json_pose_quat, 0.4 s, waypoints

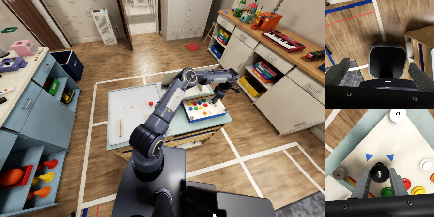R -359 -634 96, 0 0 -100, 32 95 0, 34. L 424 131 377, 0 0 -100, 0 -100 0, 110. Base. Head -83 57. Camera -22 -72 755, 7 -55 -83, -99 -12 0
{"right": {"position": [-0.359, -0.634, 0.096], "rotation": [0.001, 0.160, 0.987, -0.002], "gripper": 0.034}, "left": {"position": [0.424, 0.131, 0.377], "rotation": [0.000, -1.000, 0.000, 0.000], "gripper": 0.110}, "base": [0.000, 0.000, 0.000], "head": [-1.451, 0.986]}

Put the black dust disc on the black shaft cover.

{"right": {"position": [-0.359, -0.635, 0.086], "rotation": [0.000, 0.161, 0.987, 0.001], "gripper": 0.025}, "base": [0.001, 0.000, 0.000], "head": [-1.449, 0.986]}
